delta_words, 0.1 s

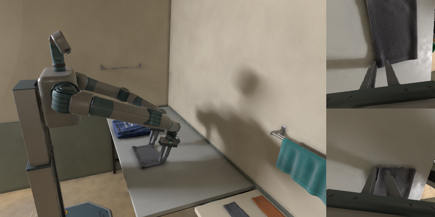R 11 872 1263, -29 95 -12, -88 -32 -35, 26. L -77 873 1492, -29 95 -12, -88 -31 -36, 25. Base. Camera 900, 1 36 93, 100 -2 0

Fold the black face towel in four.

R right 15 up 11 away 5 tipaway 3 ccw 1 tipright 6 open 4 L right 13 up 11 away 5 tipaway 2 cw 1 tipright 6 open 4 B500500500
